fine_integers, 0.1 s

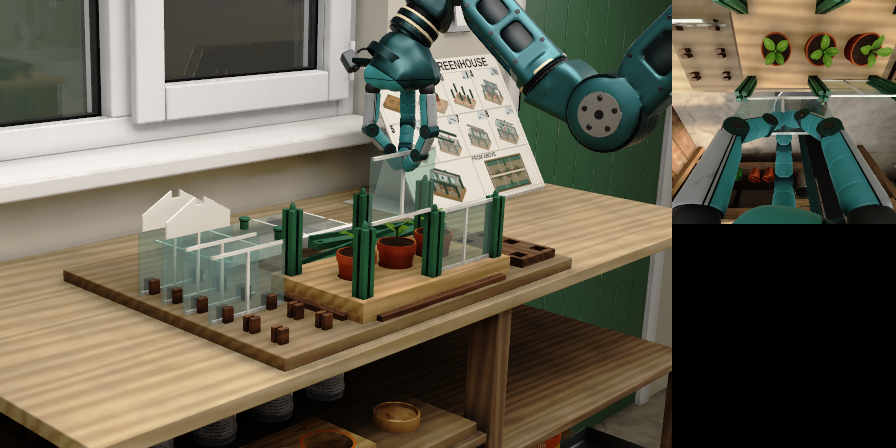R 506 -208 1115, -4 1 -100, -94 -33 3, 0, tips 0 -6 151, 6 3 151, -9 5 152. Base. Camera 534 1150 1380, 4 -97 -25, -100 -5 3
50602,-20752,111493,25490,-18149,-564,0,0,-625,15120,563,325,15138,-920,531,15180,0,0,0

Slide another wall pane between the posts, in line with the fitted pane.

50608,-20761,111184,25498,-18151,-548,1798,0,1239,13947,-1898,-1053,13243,1586,-915,13248,17,0,-2
